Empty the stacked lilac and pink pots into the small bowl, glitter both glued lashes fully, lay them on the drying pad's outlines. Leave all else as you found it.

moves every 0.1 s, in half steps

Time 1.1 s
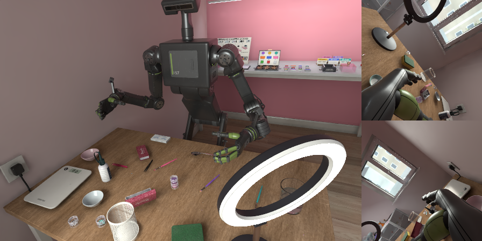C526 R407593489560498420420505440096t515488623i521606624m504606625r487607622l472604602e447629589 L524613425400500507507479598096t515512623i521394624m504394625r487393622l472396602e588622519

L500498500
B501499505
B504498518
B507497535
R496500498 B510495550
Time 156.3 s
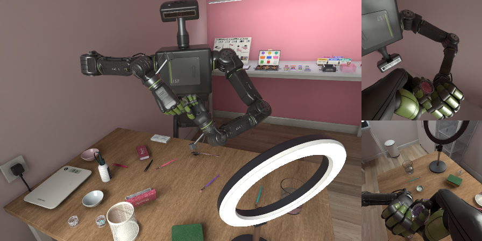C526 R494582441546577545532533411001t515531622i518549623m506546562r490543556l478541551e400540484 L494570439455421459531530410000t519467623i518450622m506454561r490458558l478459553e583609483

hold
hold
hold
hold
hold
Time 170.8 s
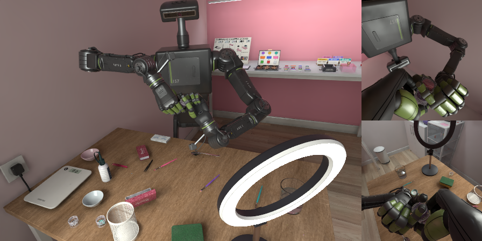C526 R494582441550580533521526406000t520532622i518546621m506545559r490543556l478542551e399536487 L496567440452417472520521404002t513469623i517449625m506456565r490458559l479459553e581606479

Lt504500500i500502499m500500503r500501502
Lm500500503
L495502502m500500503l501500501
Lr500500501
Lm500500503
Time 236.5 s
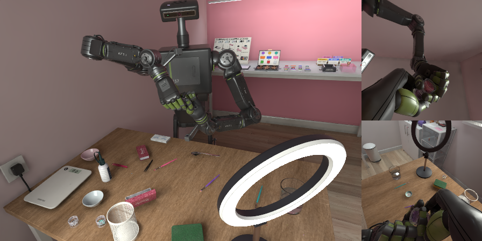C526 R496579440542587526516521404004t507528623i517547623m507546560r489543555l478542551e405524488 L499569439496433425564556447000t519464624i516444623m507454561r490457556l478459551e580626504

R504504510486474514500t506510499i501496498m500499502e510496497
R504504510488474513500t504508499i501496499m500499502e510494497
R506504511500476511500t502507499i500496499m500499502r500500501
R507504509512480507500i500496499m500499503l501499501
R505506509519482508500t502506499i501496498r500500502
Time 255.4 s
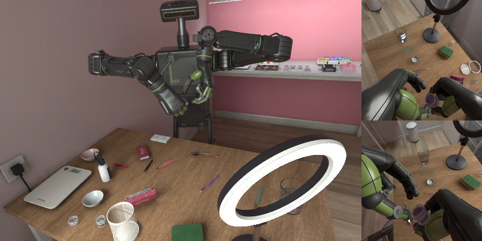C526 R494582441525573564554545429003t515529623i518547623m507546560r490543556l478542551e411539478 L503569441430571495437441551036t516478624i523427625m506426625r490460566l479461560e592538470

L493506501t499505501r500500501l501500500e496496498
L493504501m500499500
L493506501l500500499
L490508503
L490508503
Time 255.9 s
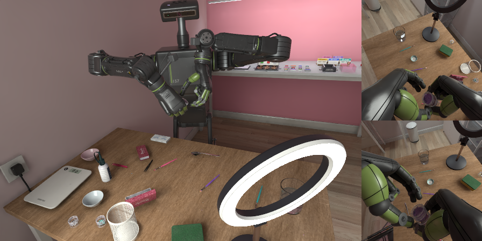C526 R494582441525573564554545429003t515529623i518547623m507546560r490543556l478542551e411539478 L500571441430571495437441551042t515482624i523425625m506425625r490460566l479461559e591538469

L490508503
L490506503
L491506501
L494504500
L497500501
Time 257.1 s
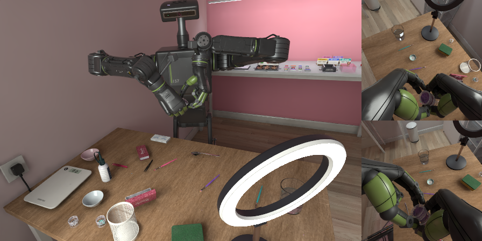C526 R494582441525573564554545429003t516529623i518547623m507546560r490543556l478542551e411539478 L498573441430571495437441551031t515476624i523429626m506431625r490460566l479461559e589538468

Lt500496500i500506500m500505500
Lt500501500i500507500m500505500
Li500502500m500505500
Li500501499m500505500
L498498504t500498500i500504499m500501500
Lt501484496i499511497m500506497r500499498l500500499
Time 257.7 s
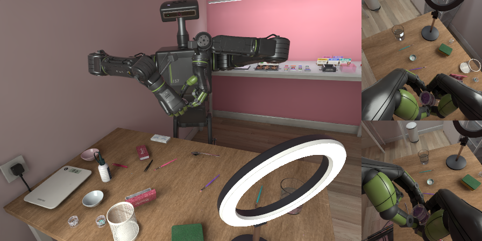C526 R494582441525573564554545429003t516529623i518547623m507546560r490543556l478542551e411539478 L498573441430571495437441551026t515477625i524434626m506438626r490460566l479461559e589538468

Lt503471491i498517495m499512494r500500497l501500497
Lt504463485i497521492m499517491r500500497
Lm499516492r500500497l501499497
Li496522492r500500497l501499497
Lr500500497
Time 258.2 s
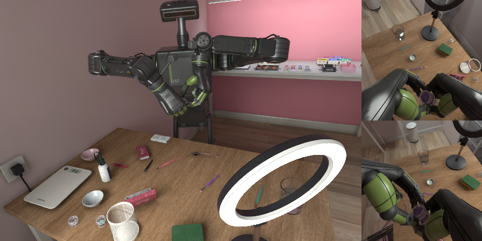C526 R494582441525573564554545428003t516529624i518547623m507546560r490543556l478542551e411539478 L498573441430571495437441551020t514473624i525435626m506439625r490460562l479460555e589538468

Lr500500497l500500498
hold
Lr500499497l500500498
L499498502504496500500
L499498502523478503500
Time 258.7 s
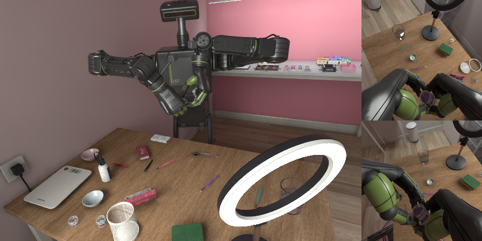C526 R494582441525573564554545428003t516529624i518547623m507546560r490543556l478542551e411539478 L498573441430571495437441551020t514473624i525435626m506439625r490460558l479460553e588538468

Ri504479488 L499498502540460503500t506466486r500499498l500499499
L499498502546452504500
L498496504548452504500t510466486r500499499
L498496504548450504500
L499498502549450503500m499516492r499498499l500499499
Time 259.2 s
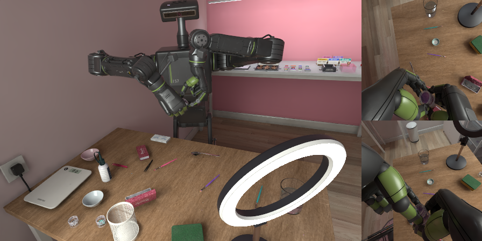C526 R494582441525573564554545429003t516529624i518547623m507546560r490543556l478542551e411539478 L498573441430571495430429492020t513473624i525436626m506439625r490458556l478459551e582538465

L499498502548452504500
L499498502548452504500
Rt500526492i504478488 L500498500548452504500t509465485i495523491m501514493
Rt500530489i505475485 L500498500543456505500
Rt500525492i504480489 L500498500525474502500
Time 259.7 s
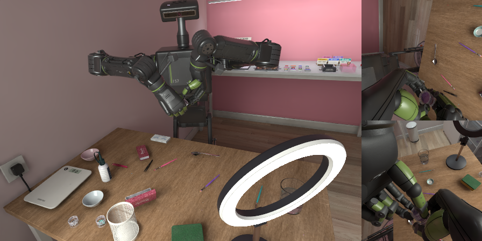C526 R494582441525573564554545429003t516529624i518547623m507546560r490543556l478542551e411539478 L498572441430571495446442439020t513473624i524436626m505439625r490457556l478458550e579542463

Rt501528491i505476486
Rt502531488i506473483 L501498503
Rt502535486i506471480
hold
Ri506472481
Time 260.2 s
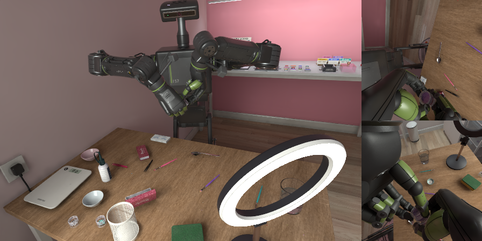C526 R494582441524572564554545429002t516529623i518545622m507546560r490543556l478542551e412539478 L498572441430571496451447431021t513473624i523436626m506439625r490457556l478458550e579542463

Ri506473482
hold
hold
hold
hold
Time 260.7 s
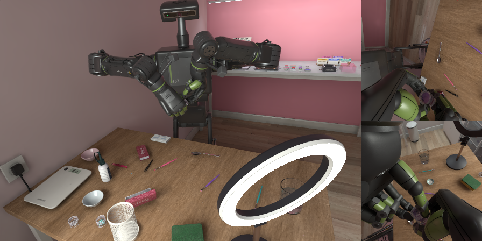C526 R494582441524573564554545429002t516529624i518545622m507546560r490543556l478542551e412539478 L498572441430571496451447431021t513473624i523436626m506439625r490457556l478458550e579542463

hold
L500498500499498502500
L500498500513484501500
L499498502533464503500
L499500502543452505500t510465485i498522491m499516492
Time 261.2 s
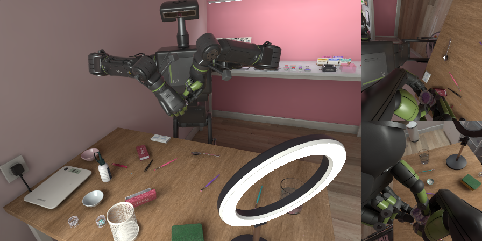C526 R494582441524573564554545429002t516529624i518545622m507546560r490543556l478542551e412539478 L498572441430571495465460416021t514473624i523436626m506439625r490457556l478458550e579543463

Rt502534486i506474483 L502500501546450504500
Rt501533487i505475484 L502498501548450504500
Rt502535486i506473483 L502500501548448504500
L502500501549448503500t510464485i495522491m500513494
L501500503549450503500
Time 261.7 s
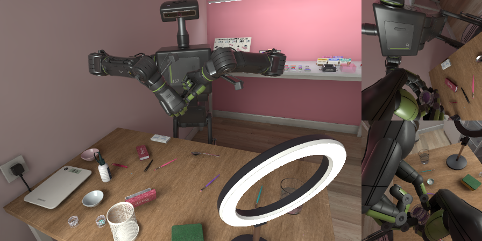C526 R494582441524573564554545429002t516529623i518546623m507546560r490543556l478542551e412539478 L498572441431572495505498400020t514473624i526436626m505440624r490457556l478458550e584550464

Ri506472481 L501500503548450504500
L502500501546450504500
L501500503547450502500i494523491
L501500503549450503500
L501500503533464503500
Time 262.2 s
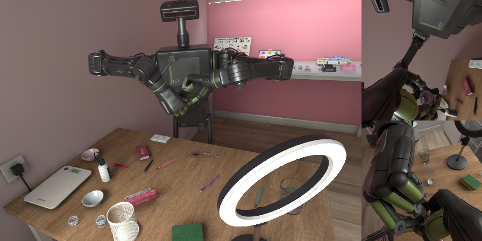C526 R495582442524573564554545429002t515528623i518545622m507546560r490543556l478542551e412539478 L498572441431572496550544425019t514473624i527437626m505441625r490457556l478458550e595556469

L501500503514484502500t511464484i493523490
L500502504
hold
hold
Ri506473483
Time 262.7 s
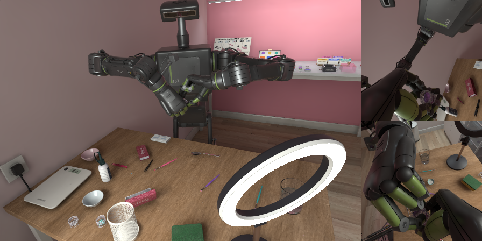C526 R495582442524573564554545429002t515528623i518545622m507546560r490543556l478542551e411539478 L498572440431572496552547429020t518473624i523435626m505441624r490457556l478458550e597557470

hold
R496494498 L500500506498500499500t505465485i497525490
hold
hold
hold
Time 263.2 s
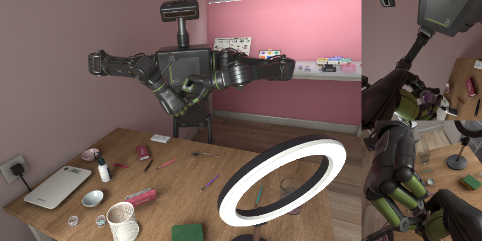C526 R495582442524573564554545429003t515528623i518546623m507546560r490543556l478542551e411539478 L498572440431572496552547429020t518473624i523435626m505442624r490457556l478458550e597557470

Lt504465485m501511494
hold
hold
Lt502465485m500511495
hold
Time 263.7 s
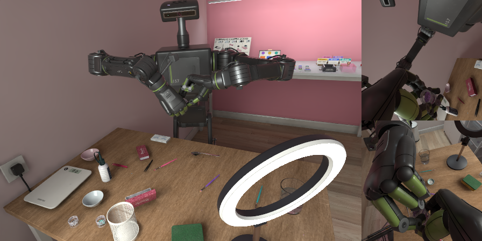C526 R495582442524573564554545429003t515529623i518546623m507546560r490543556l478542551e411539478 L498571440430572496552547429020t519473624i524435626m506441624r490457556l478458550e597557470

hold
hold
hold
hold
L499498502500500500500
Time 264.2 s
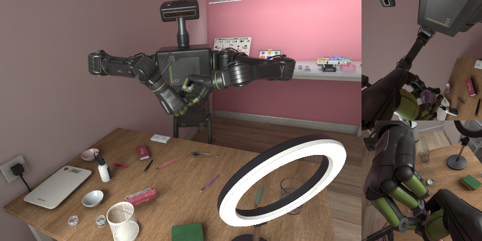C526 R495582442524573564554545429003t515529623i518546623m507546560r490543556l478542551e411539478 L498571440430572496552547429020t518473624i524435626m506441625r490457556l478458550e597557470

Lt501465485
hold
hold
L499498502500500500500
hold
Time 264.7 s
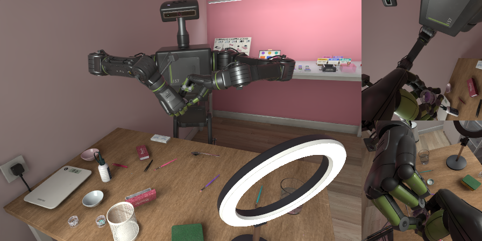C526 R494582442525573564554545429003t515529623i518546623m507546560r490543556l478542551e411539478 L497571440430571497553548430020t517473624i524435626m507441625r490457556l478458550e597557470

hold
hold
Lt500470489i497521492m499509495
Lt500487497i499509498m500504499
Rt503533487i506473483 Lt500501500i500499500m500499500
Rt501526492i504480489l500500499 Lt502503500i499497500m501497500
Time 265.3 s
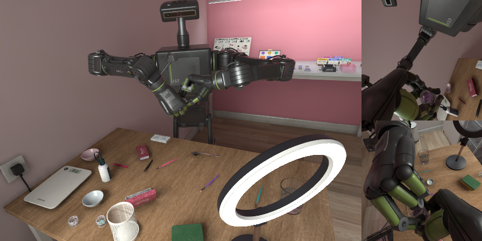C526 R494582441525573564554545428003t515528623i518546623m507546560r490543556l478542551e411539478 L497571440430571496552548430022t516474624i525434626m506440625r490457556l478458550e597557470

Rt501525492 Lt501504500i499495500m500496500
Rt501527491i504479488 Lt500511499i499489499m500484499r500502504l500501503
Rl501500500 Lt499511500i500491499m500483500
Rt501525492i504480489 L498498504t499511500i500495499m500488500r500502507l501502506
Lt499502500m500498500r500500504l501501503
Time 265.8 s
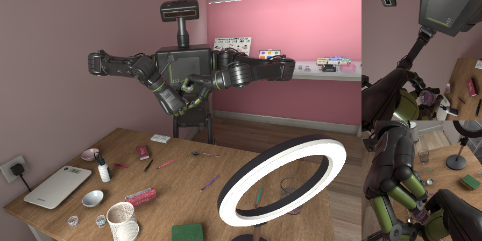C526 R494581441525573564554545429003t515528624i518546623m507546560r490544556l478542550e411539478 L498571440430571496553548430047t516486624i524423625m506423625r490459560l478460554e597557470

L502500505498500499500t499497500i500501500m500502500r500500504
L503504508496502498500l500500502
L503504508t500497500r500500502
L502502505496504498500r500500502
L501500503476526497500l501500502
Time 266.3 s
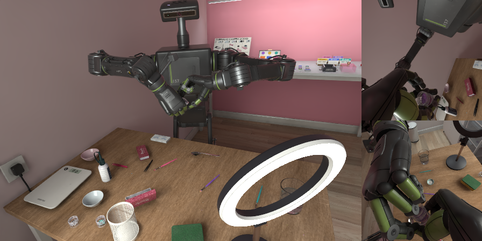C526 R494581441525573564554545429003t515528624i518546623m507546560r490544556l478542550e411539478 L498572441431572496552546428043t515483624i524424625m506425625r490459565l478460558e598557470

L499498502448554496500r500501501
L497498503432570496500r500501501
Rt501527491i504479488 L495496502430574497500l500501501
Rt501531489i505476486 L495494502428576497500t496499500
Rt502534487i506473483 L496496505429576495500t494499500
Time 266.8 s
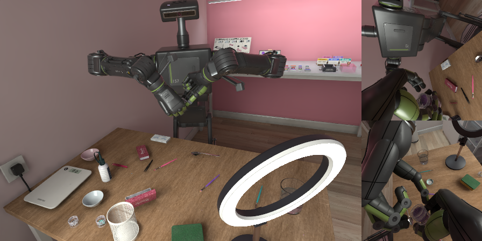C526 R494582441525573564553545428003t515528623i518546623m507546560r490544556l478542550e411539478 L499572441430571496497491400041t519480624i524424625m506425625r490460566l478461560e584551463

Rt502535486i506472482 L497498503429576495500t494501501
Rt502534487i506473483 L497496503429576495500
Rt501526492i504480489m500499502 L499496502429574495500t500501500e488462504
Rt501525492i504481490 L500496504428574497500
L500496504430574497500t502500500
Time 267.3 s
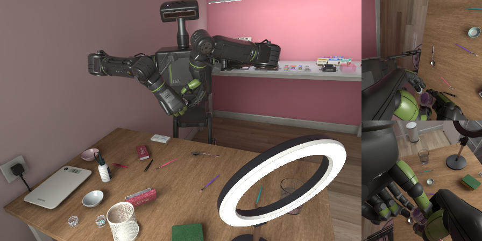C526 R494582441525573564554545429003t515528624i518547623m507546560r490544556l478542550e411539478 L498572441430571497438437452042t514482624i524424625m506425625r490460566l478461560e578542463

Ri504480489 L501496503431572495500
L499498502431572495500
L499498502430574497500
L500498504430574497500
L500498504431572495500
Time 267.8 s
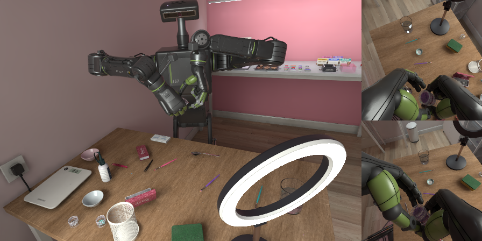C526 R494581441525573564554545429003t515528624i518547623m506546560r490544556l478542550e411539478 L498572441430572497435438545041t515481624i524424625m506425625r490460566l478461560e586541466

L500496504454548496500
L501498503483518500500
Li500501500
L497498501500500500500
Lt500496500i500504500m500503500
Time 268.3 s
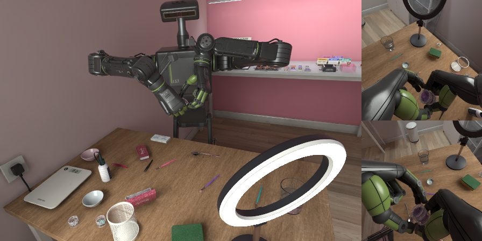C526 R494582441525573564554545429003t515528624i518547623m506546560r490544556l478542550e411539478 L498572441431572497447451570042t515481625i524424625m506425625r490460566l478461560e591543468

Lt500495500i500505500m500504500
Lt500495500m500504500
Lt500496500i500505500m500504500
Lt500496500i500505500m500504500
Lt500496500i500505500m500504500
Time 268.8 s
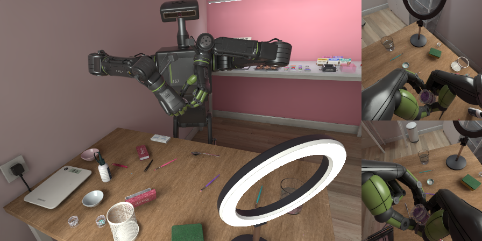C526 R494581441525573564554545429003t515528624i518547623m506546560r490544556l478542550e411539478 L498572441431572497447451570030t515475625i523430625m506431625r490460566l478461560e591542468

Lt500495500i501500500m500504500
Lt500495500i500499500m500504501
Lt499500500m500504501
Lt500490497i499507498m500504498r500500499l501499499
Lt502476492i498514497m499510495r500500497l501500498
